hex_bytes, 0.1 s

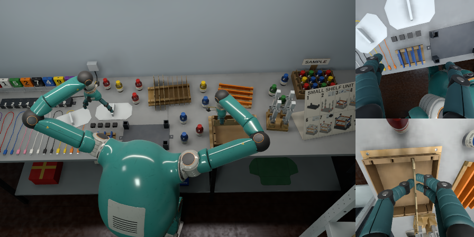R 169 1447 978, 5 100 8, 0 -8 100, 0, tips 0 -7 145, 12 8 146, -12 8 146. L -492 1303 983, 0 100 0, 96 0 -26, 126, tips 0 75 145, 12 -74 147, -12 -74 147. Base. Camera 1551, -4 82 57, 100 5 0

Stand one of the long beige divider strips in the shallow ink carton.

80A7FD81C7F3810802FFF800800800800800800800800800800800800800800800000800800800800800800800800800800800800
